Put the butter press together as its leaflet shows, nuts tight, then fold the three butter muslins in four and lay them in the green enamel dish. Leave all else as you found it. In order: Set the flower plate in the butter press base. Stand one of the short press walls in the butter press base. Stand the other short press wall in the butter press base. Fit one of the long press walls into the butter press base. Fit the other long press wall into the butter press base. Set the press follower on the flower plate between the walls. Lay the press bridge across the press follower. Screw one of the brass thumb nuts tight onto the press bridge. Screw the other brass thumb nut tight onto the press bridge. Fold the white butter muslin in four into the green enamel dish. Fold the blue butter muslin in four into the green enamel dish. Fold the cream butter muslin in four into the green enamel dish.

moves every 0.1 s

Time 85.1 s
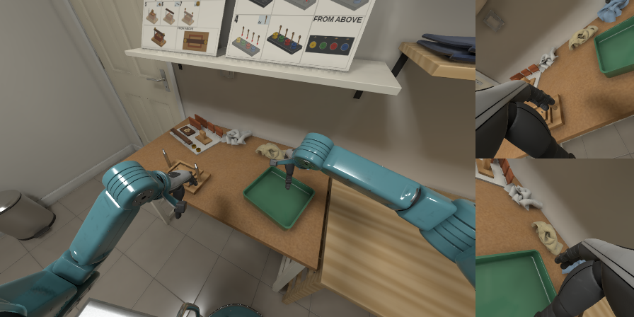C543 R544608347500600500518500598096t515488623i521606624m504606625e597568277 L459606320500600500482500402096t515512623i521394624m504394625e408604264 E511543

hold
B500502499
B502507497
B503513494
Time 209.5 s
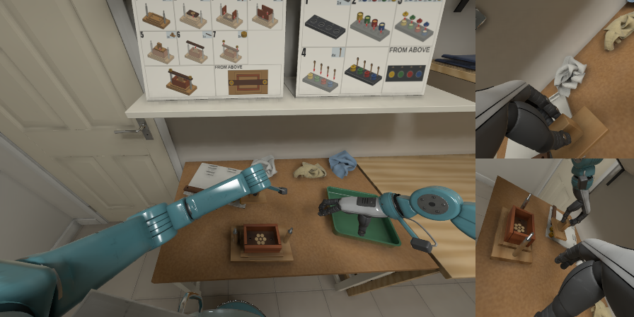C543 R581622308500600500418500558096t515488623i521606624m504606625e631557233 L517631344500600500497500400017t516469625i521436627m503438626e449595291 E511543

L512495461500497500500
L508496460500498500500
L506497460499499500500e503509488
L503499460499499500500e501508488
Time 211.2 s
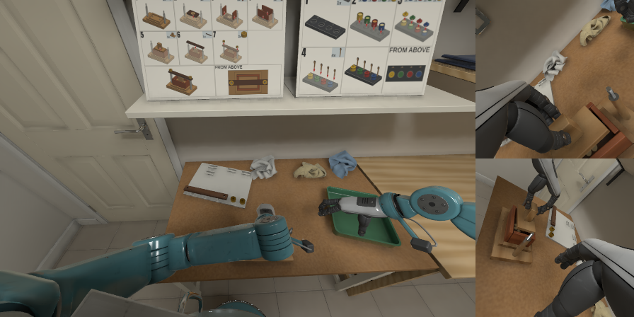C543 R581622308500600500418500558096t515488623i521606624m504606625e631557233 L522632308500600500498500400017t516469625i521436627m503438626e451604278 E511543

L501502500500503500500
L500502500500503499500
hold
L500501500500502500500
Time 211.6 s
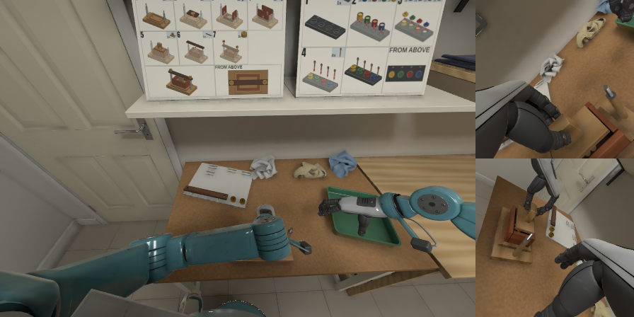C543 R581622308500600500418500558096t515488623i521606624m504606625e631557233 L522632308501600500495500400017t516469625i521436627m503438626e449605278 E511543

hold
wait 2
L500500500
L500501500
L500502499500499499500
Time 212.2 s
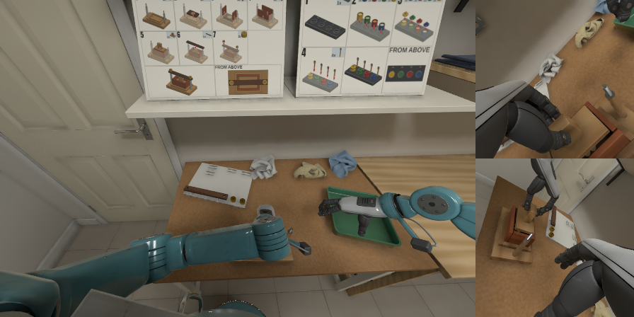C543 R581622308500600500418500558096t515488623i521606624m504606625e631557233 L522633308501600500494500400017t516469625i521436627m503438626e449605278 E511543

L500503499
L500504500
L500505500
L500505500
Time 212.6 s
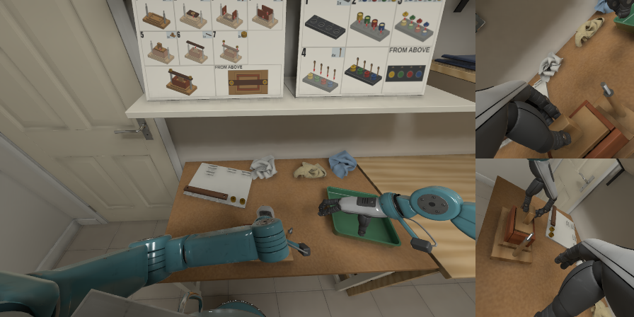C543 R581622308500600500418500558096t515488623i521606624m504606625e631557233 L522635307501600500494500400017t516469625i521436627m503438626e449605278 E511543

L500504500
L500504500
L500505500
L500505500
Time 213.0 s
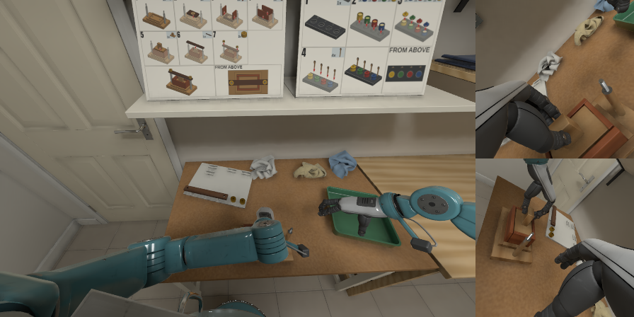C543 R581622308500600500418500558096t515488623i521606624m504606625e631557233 L522637308501600500494500400017t516469625i521436627m503438626e448605277 E511543

L500505500
L500505500
L500505500
L500505500
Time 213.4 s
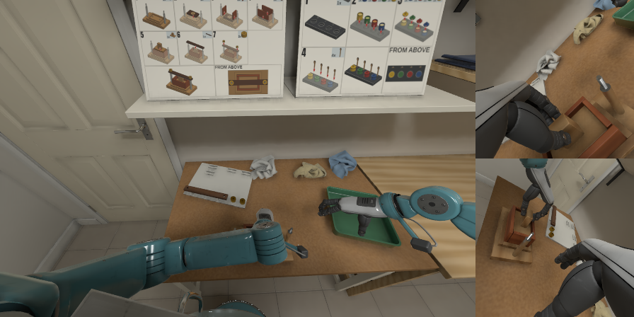C543 R581622308500600500418500558096t515488623i521606624m504606625e631557233 L522639308501600500494500400017t516469625i521436627m503438626e448606276 E511543

L500504500
L500504500e498499502
L500505500
L499505500
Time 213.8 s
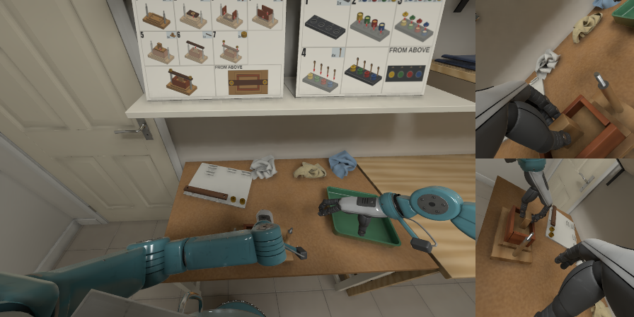C543 R581622308500600500418500558096t515488623i521606624m504606625e631557233 L522641308501600500494500400017t516469625i521436627m503438626e448606277 E511543

L500505500
L500504500
L500504500
L500503500
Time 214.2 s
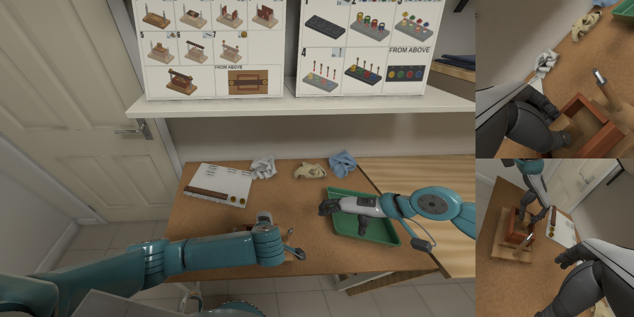C543 R581622308500600500418500558096t515488623i521606624m504606625e631557233 L522643308501600500494500400017t516469625i521436627m503438626e447606276 E511543

L500502500
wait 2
L500501500t499498499i500503499m501500500
Lt500501500i500501500m500501500
Li500499500m500499500
Lt500501500i500498500m500499500
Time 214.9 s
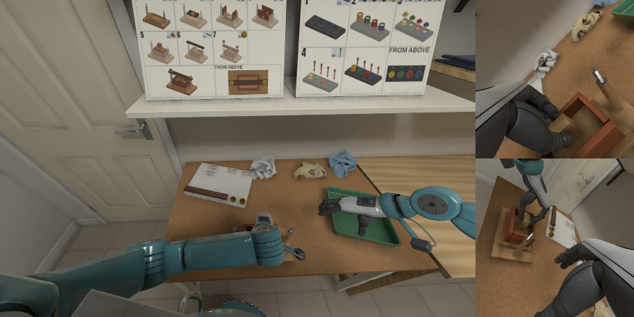C543 R581622308500600500418500558096t515488623i521606624m504606625e631557233 L522644308501600500494500400020t516471626i521435627m503436626e447606276 E511543

Lt500501500i500497500m500498500
Lt500502500i500497500m500497500
Lt500507499i500493499m500492499
Lt499510499i500491499m500489499
Lt499508499i500494499m500493500
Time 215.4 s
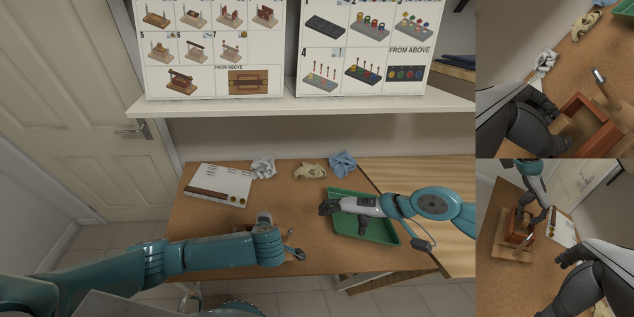C543 R581622308500600500418500558096t515488623i521606624m504606625e631557233 L522644308501600500494500400033t516477625i521428626m504429625e447606276 E511543

hold
Lt500501500
hold
Lm501500500
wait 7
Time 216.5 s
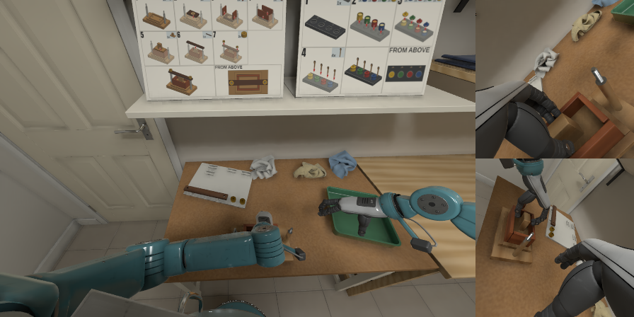C543 R581622308500600500418500558096t515488623i521606624m504606625e631557233 L522644308501600500494500400040t515481625i521425626m504425626e447606276 E511543

L500493500t500502500i500498500m500498500
L500485501
L500479508i500499500
L500479517
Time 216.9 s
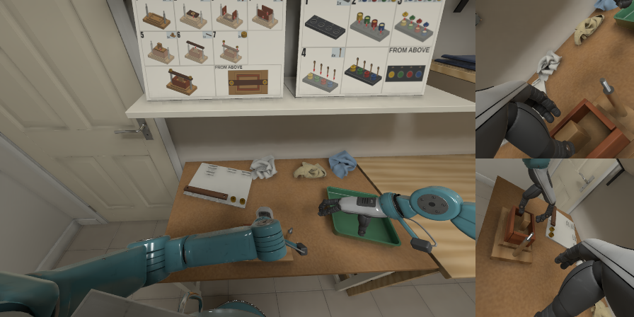C543 R581622308500600500418500558096t515488623i521606624m504606625e631557233 L522637310501600500494500400044t515482625i521424626m504424626e448605277 E511543

L500486530
L499495540e500488519
L497500545e498487520
L494502546501501500500
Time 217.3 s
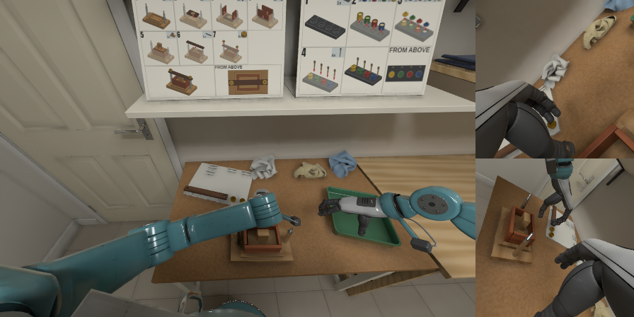C543 R581622308500600500418500558096t515488623i521606624m504606625e631557233 L521635327501600500494500400044t515483625i521424626m504424626e448601285 E511543

L487503543
L479504539501502500500
L470506531500503500500
L463507525500504500500
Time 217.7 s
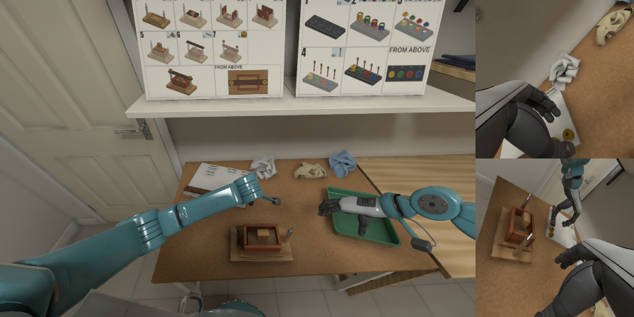C543 R581622308500600500418500558096t515488623i521606624m504606625e631557233 L511637342501600500491500400044t515483625i521424626m504424626e442597289 E511543

L460508519500504500500
L458509515500504500500e461496500
L457509513500504500500e460494498
L456509513500504500500e462493496
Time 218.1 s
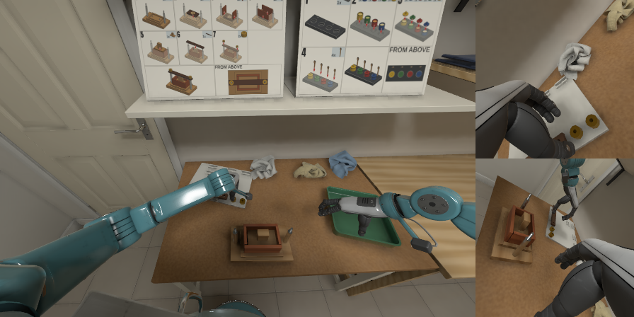C543 R581622308500600500418500558096t515488623i521606624m504606625e631557233 L493641349501600500484500401044t515483625i521424626m504424626e426596289 E511543

L457509513500504500500e465492494
L457509513501503500500e467491494
L457509513501503500500
L457509513500504500500
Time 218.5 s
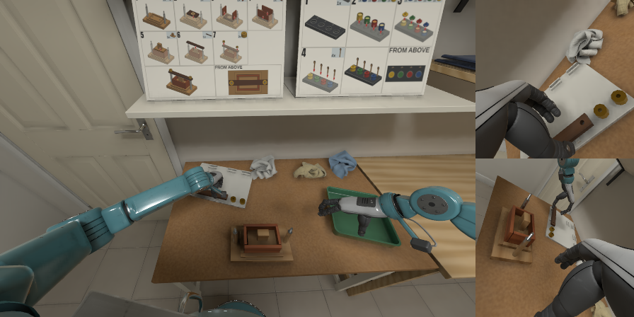C543 R581623308500600500418500558096t515488623i521606624m504606625e631557233 L474645354501600501479501402044t515483625i521424626m504424626e411592287 E511543

L459511514500504501500
L462513516500503501500
L473517517500502500500
L486520518
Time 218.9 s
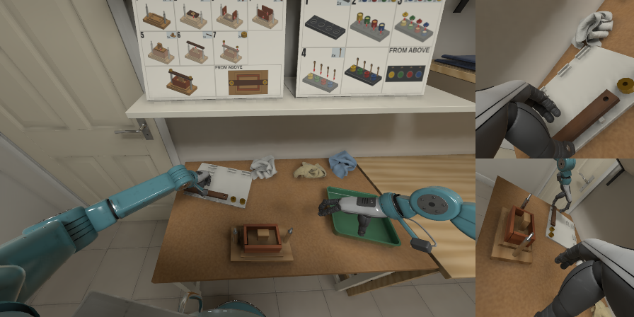C543 R581622308500600500418500558096t515488623i521606624m504606625e631557233 L460651361500600500475500403044t515483625i521424626m504424626e404589285 E511543

L495518515
L498513511
L500507505
hold
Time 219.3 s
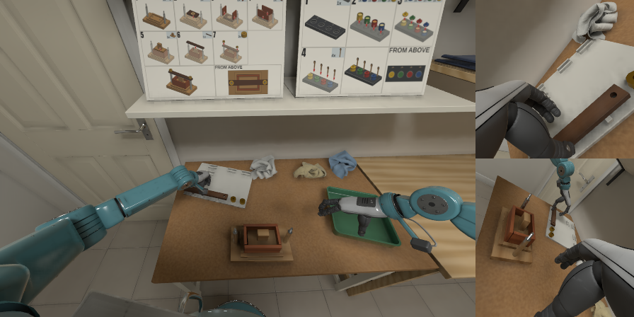C543 R581622308500600500418500558096t515488623i521606624m504606625e631557233 L460656365500600500475500403044t515483625i521424626m504424626e408590287 E511543

L500500500
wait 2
L500504500
L500508500
L499512499
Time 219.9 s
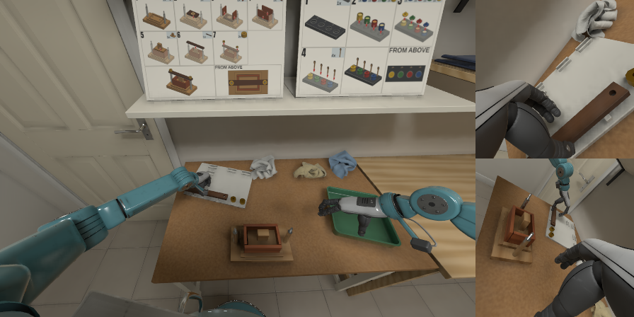C543 R581622308500600500418500558096t515488623i521606624m504606625e631557233 L459658365500600500475500403044t515483625i521424626m504424626e408590287 E511543

L500513499
L500512499
L500508500
L499504500499500501500
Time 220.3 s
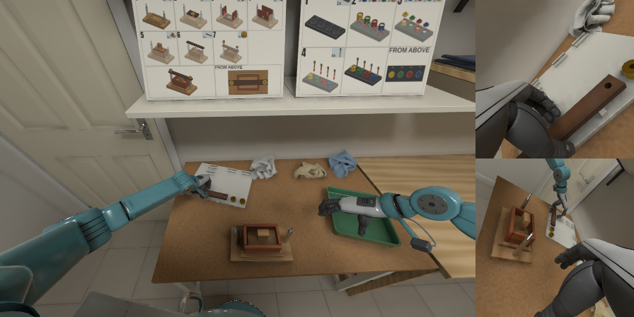C543 R581622308500600500418500558096t515488623i521606624m504606625e631557233 L459662365500600500475500403044t515483625i521424626m504424626e410592286 E511543

hold
L500500500500500500500
hold
L500500500
Lt501491500i500507500m500506500
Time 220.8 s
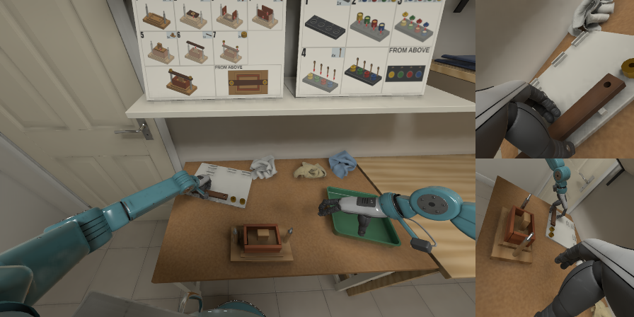C543 R581622308500600500418500558096t515488623i521606624m504606625e631557233 L459662365500600500475500403044t515483625i521424626m504424626e410592287 E511543

Lt501488500i501505501m500507500
Lt501488500i501505501m500507500
Lt501491500i500506500m500506500
Li499508499
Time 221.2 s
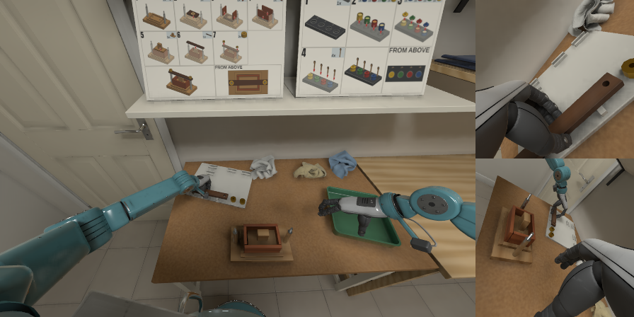C543 R581622308500600500418500558096t515488623i521606624m504606625e631557233 L459662365500600500475500403026t517471625i522430627m504431626e410592287 E511543

Lt500492499i499509499m500506499
Lt500490498i499509498m499507498
Li500509498m499508497
Lt500489498m500508497
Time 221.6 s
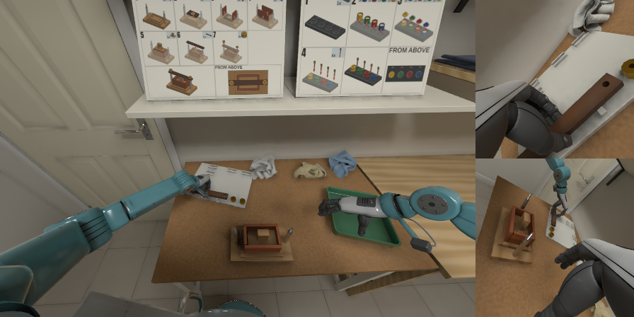C543 R581622308500600500418500558096t515488623i521606624m504606625e631557233 L459662365500600500475500403023t516472626i521433626m503434626e410592287 E511543

Lt499488498m501508497
Lt499487497m501507497
hold
hold
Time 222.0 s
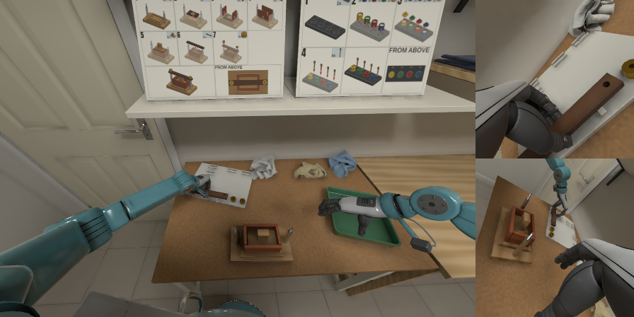C543 R581623308500600500418500558096t515488623i521606624m504606625e631557233 L459662365500600500475500403023t516472626i521434626m504435625e410592287 E511543

L500495500
L500488500
L501479500
L503473499
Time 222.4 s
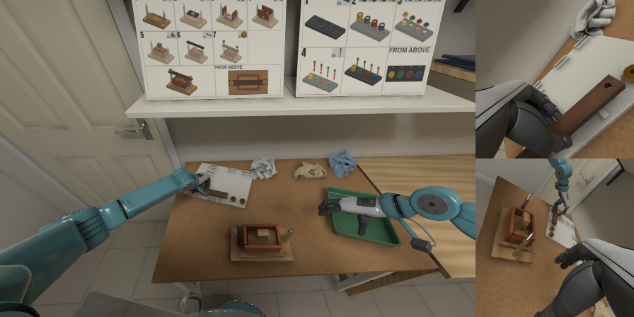C543 R581622308500600500418500558096t515488623i521606624m504606625e631557233 L459658364500600500475500403023t516473626i521434626m504435625e408590287 E511543

L510471496500499500500e493492504
L516471493500498500500
L523476490500497500500
L528482488500497500500
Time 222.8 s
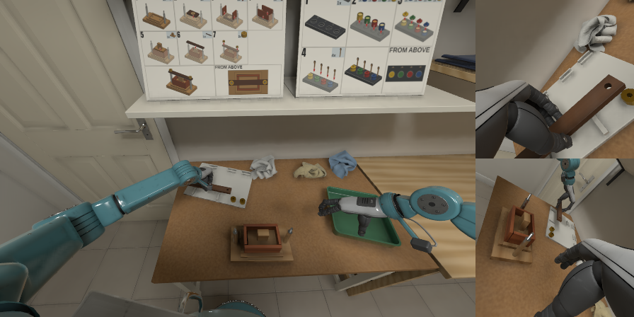C543 R581622308500600500418500558096t515488623i521606624m504606625e631557233 L466646362500600500478500403023t516473626i521434626m504435625e407588288 E511543

L531486487500496500500
L532488486500496500500
L532489486500496500500
L531490486499496500500
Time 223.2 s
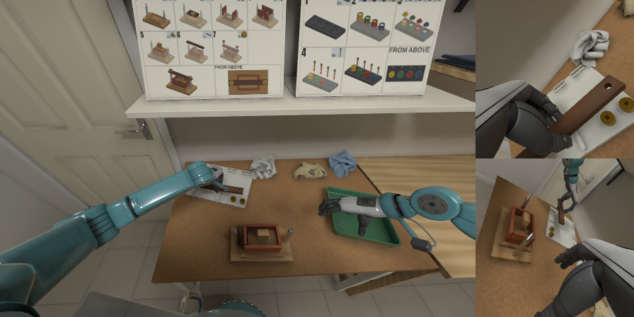C543 R581622308500600500418500558096t515488623i521606624m504606625e631557233 L479640356500600500483500401023t516473626i521434626m504435625e415592289 E511543

L531490486499496500500
L532489486500497500500e523503506
L532489486500497500500e524502506
L531489486500496500500e526503505
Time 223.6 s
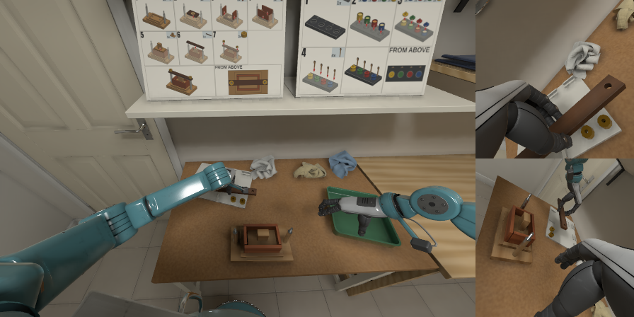C543 R581622308500600500418500558096t515488623i521606624m504606625e631557233 L493636350500600500489500401023t516473626i521434626m504435625e425594291 E511543

L531489486500496500500
L532489486500496500500
L532489485500496500500
L530490484500496500500
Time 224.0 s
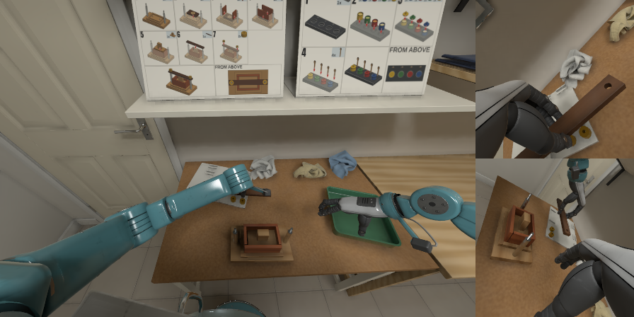C543 R581622308500600500418500558096t515488623i521606624m504606625e631557233 L506631344500600500495500400023t516473626i521434626m504435625e437595292 E511543

L528490482500497500500
L527491478500497500500
L523492474500497500500
L518494470500498500500e516503494
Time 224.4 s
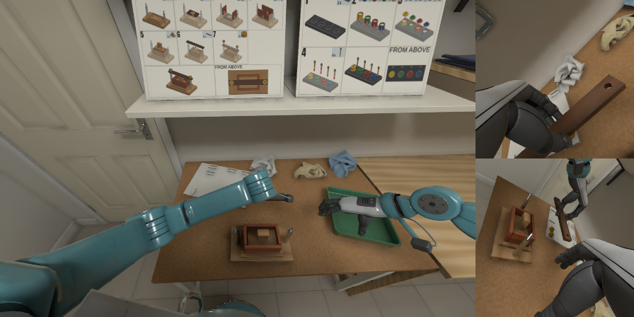C543 R581622308500600500418500558096t515488623i521606624m504606625e631557233 L517627335500600500500500400023t516473626i521434626m504435625e448596291 E511543

L512496467500499500500e510504493
L507498465
L503499465
L501500465
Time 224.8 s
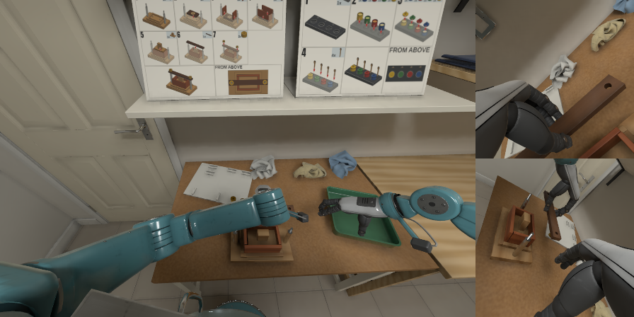C543 R581622308500600500418500558096t515488623i521606624m504606625e631557233 L521626320500600500501500400023t516473626i521434626m504435625e451599287 E511543

L500501469
L500503475
L500505482
L501505488
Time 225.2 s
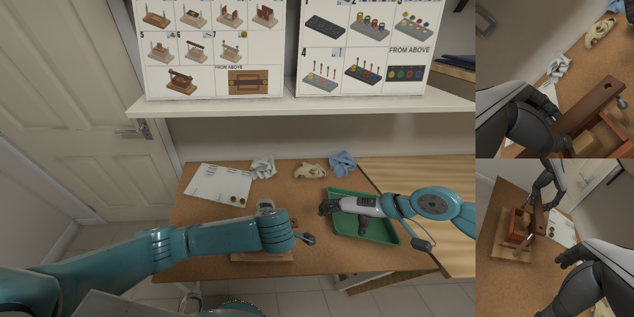C543 R581622308500600500418500558096t515488623i521606624m504606625e631557233 L521627309500600500501500400023t516473626i521434626m504435625e452602282 E511543

L501504494
hold
L500500500
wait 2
L500501500
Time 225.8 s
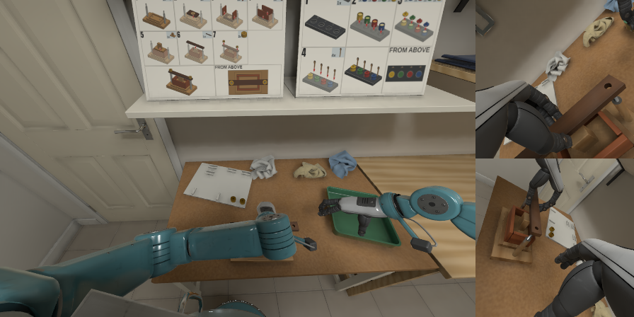C543 R581622308500600500418500558096t515488623i521606624m504606625e631557233 L521628307500600500501500400023t516473626i521434626m504435625e452603281 E511543

L500502501499500500500
L500503501498500499500
L500503501
L499503501499500499500
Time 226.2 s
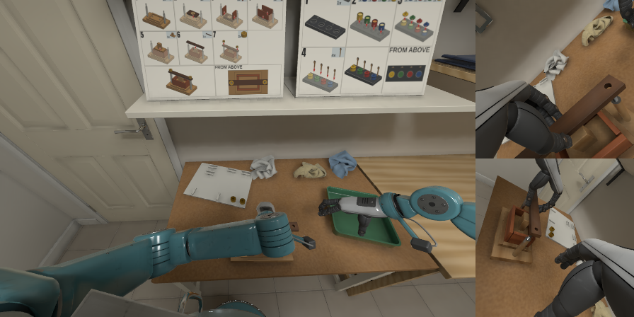C543 R581622308500600500418500558096t515488623i521606624m504606625e631557233 L521629308501600498501498400023t516473626i521434626m504435625e451603281 E511543

L500503501499500499500
L500503501
L500502500499500500500e499499503
hold
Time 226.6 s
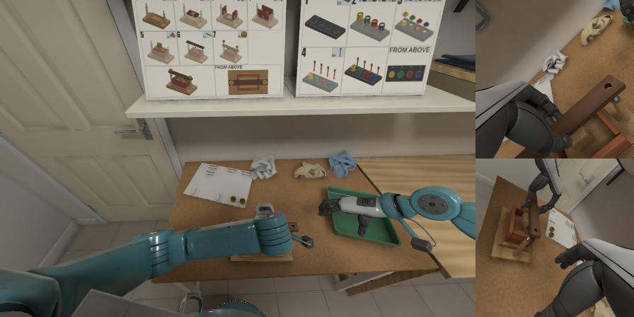C543 R581622308500600500418500558096t515488623i521606624m504606625e631557233 L521630308502600497500497400023t516473626i521434626m504435625e451603281 E511543

hold
hold
hold
L500501501
hold
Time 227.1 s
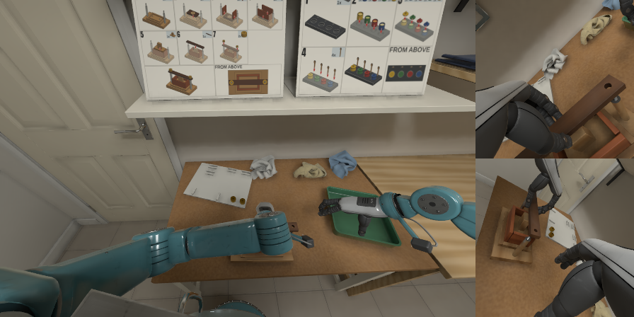C543 R581622308500600500418500558096t515488623i521606624m504606625e631557233 L521631308502600497500497400023t516473626i521434626m504435625e451603281 E511543

L500501500
L500502500
L500503500
hold
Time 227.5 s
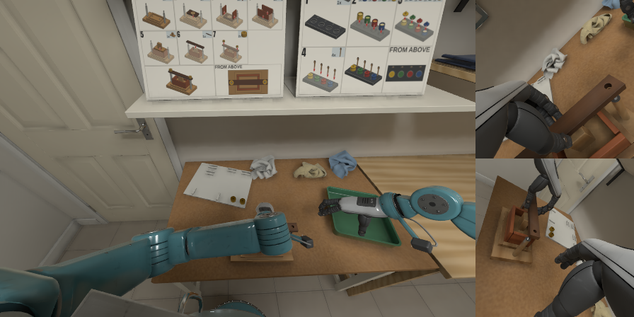C543 R581622308500600500418500558096t515488623i521606624m504606625e631557233 L521631308501600496500496400023t516473626i521434626m504435625e450603281 E511543

L500502500
L500502500
L500503500
hold
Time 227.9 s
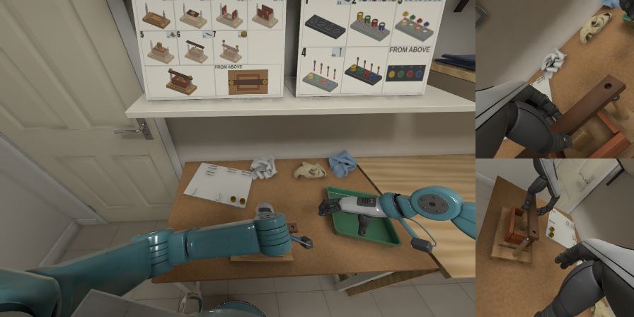C543 R581622308500600500418500558096t515488623i521606624m504606625e631557233 L521633308502600496500496400023t516473626i521434626m504435625e450603281 E511543

L500502500
hold
L500501500
hold
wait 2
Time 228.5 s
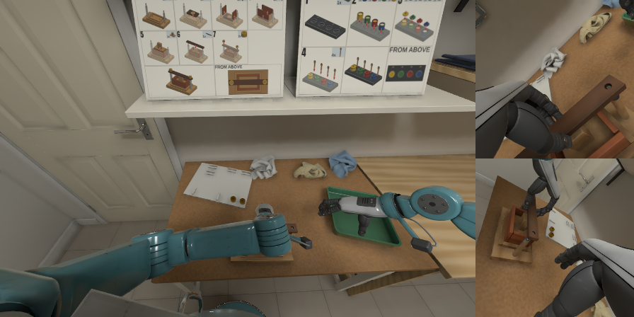C543 R581622308500600500418500558096t515488623i521606624m504606625e631557233 L521633308502600497500497400023t516473626i521434626m504435625e450603280 E511543

hold
L500501500
L500502499
L500503499
L500503500
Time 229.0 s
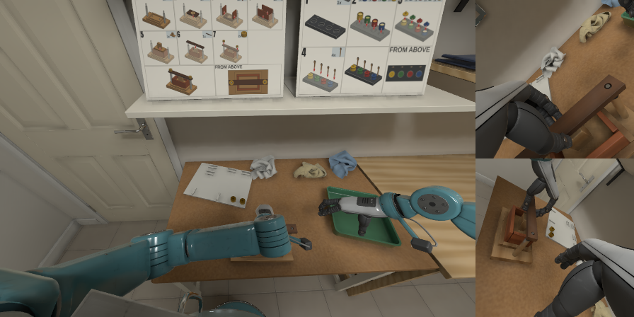C543 R581622308500600500418500558096t515488623i521606624m504606625e631557233 L521634308502600497500497400023t516473626i521434626m504435625e450603280 E511543

L500503500
L500503500
L500503500
L500504500
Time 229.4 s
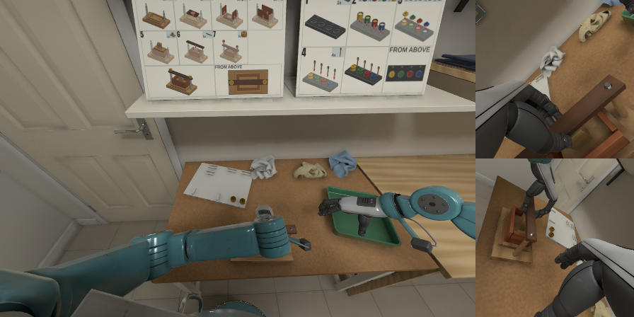C543 R581622308500600500418500558096t515488623i521606624m504606625e631557233 L521635308502600497500497400023t516473626i521434626m504435625e449604280 E511543

L500504500
L500503500
L500503500
L500504500500501499500
